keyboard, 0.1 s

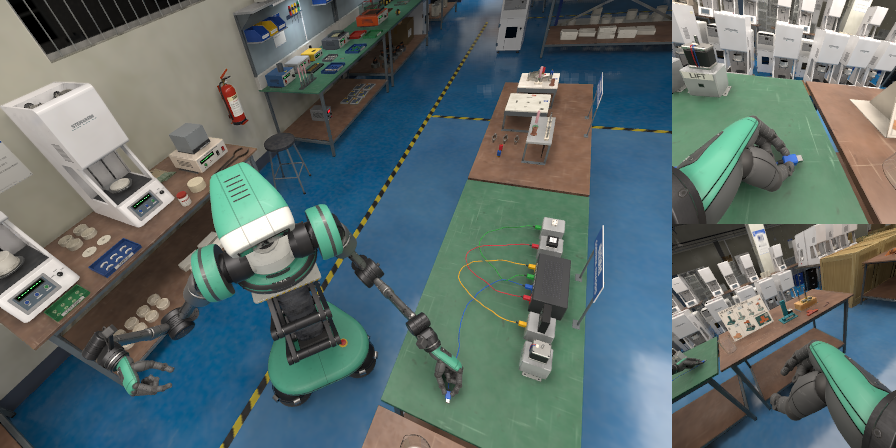R -650 885 391, 77 61 19, 25 -1 -97, 18, tips 15 24 124, 15 70 125, 6 43 74, -10 40 66, -21 39 60. L 153 1154 397, -18 72 -67, -97 0 26, 1, tips 15 -36 123, 16 -59 124, 6 -44 68, -10 -40 60, -21 -40 54. Base. Camera 1170, -12 68 72, 98 18 0

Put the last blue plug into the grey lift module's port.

L> r4 q1 x1 middle 0 0 -1
